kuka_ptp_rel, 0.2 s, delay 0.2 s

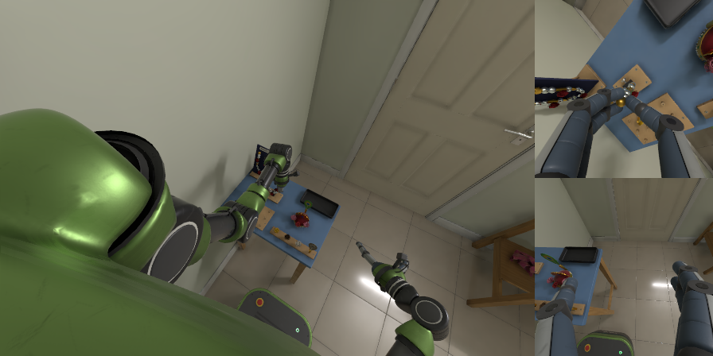R joints 16 -23 120 58 -78 44, 465 -189 275, 76 11 -64, 14 -99 0, 126, tips 0 -75 146, 12 74 147, -12 74 147. L joints 8 21 67 13 -106 35, 591 293 153, 23 20 -95, -71 -63 -31, 1, tips 0 10 146, 12 -8 146, -12 -8 147. Torso joints 810. Base. Head 32 56. Camera 93 38 1024, 47 30 -83, 54 -84 0

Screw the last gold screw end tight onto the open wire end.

L: PTP_REL {A1 0.21, A2 0.16, A3 -0.24, A4 -7.65, A5 1.58, A6 -20.96}
L: GRIP(0.0)
